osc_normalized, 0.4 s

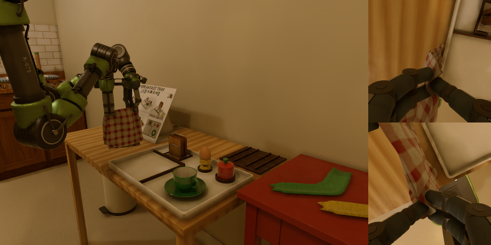R 408 -27 974, 0 0 -100, -39 -92 0, 0, tips 0 -9 144, 12 3 145, -12 3 146. L 522 -23 974, 0 0 -100, 7 -100 0, 0, tips 0 9 145, 12 -4 147, -12 -3 146. Base. Camera -29 -968 1201, 64 72 -27, 74 -67 -2

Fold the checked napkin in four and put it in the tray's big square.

[0.000, -0.012, 0.000, 0.000, 0.000, 0.000, 1.00, 0.000, 0.000, 0.000, 0.000, 0.000, 0.000, 0.000, 0.000, 0.000, 0.000, -0.013, 0.000, 0.003, 0.000, 0.000, 1.00, 0.000, 0.000, 0.000, 0.000, 0.000, 0.000, 0.000, 0.000, 0.000, 0.001, -0.001, 0.000]
